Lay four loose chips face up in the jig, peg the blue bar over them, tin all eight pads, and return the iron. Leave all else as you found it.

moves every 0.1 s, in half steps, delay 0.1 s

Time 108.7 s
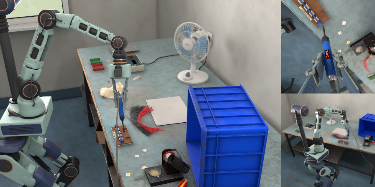C528 R471705615498595468598495481021e393618665

R518486421517530484500
R517488425517528484500
R515490427517528484500
R514492430517530484500
R513496434517530484500
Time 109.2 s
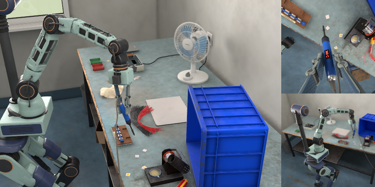C528 R476702596504598483589489455021e400621656

R513496436515530485500
R514496438515530485500
R512498442517530484500
R512500442517530484500
R513502446517528484500
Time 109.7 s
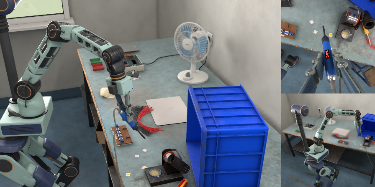C528 R479701578515599497570487430021e406626643

R516502448517530484500
R516500450517530484500
R516502452519530482500
R519502453517530482500
R522504457517528484500
